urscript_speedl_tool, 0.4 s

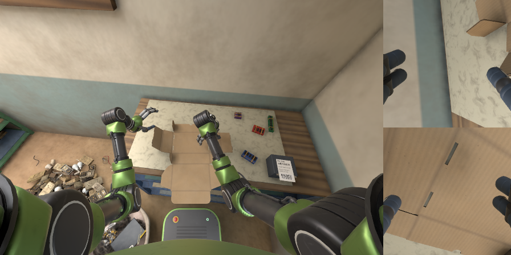R 99 786 450, -7 100 -3, -84 -7 -54, 104, tips 0 -61 146, 12 60 147, -12 59 147. L -217 676 513, 61 46 65, -23 88 -41, 90, tips 0 54 146, 12 -53 147, -12 -53 147. Base. Head 0 56. Camera 1718, 0 83 56, 100 0 0

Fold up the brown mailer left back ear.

speedl(in_tool([0.091, -0.032, 0.025, -0.57, -0.17, 0.43]), a=5) # right
rq_move(115) # right
set_thumb([0.000, 0.033, 0.000]) # right
set_index([0.000, -0.035, 0.000]) # right
set_middle([0.000, -0.038, 0.000]) # right
speedl(in_tool([-0.041, -0.038, 0.049, 0.09, -0.76, -1.06]), a=5) # left
rq_move(68) # left
set_thumb([0.000, 0.000, 0.000]) # left
set_index([0.000, 0.000, 0.000]) # left
set_middle([0.000, 0.000, 0.000]) # left
set_base([0.000, 0.000, 0.000])
set_head([0.00, 0.00])
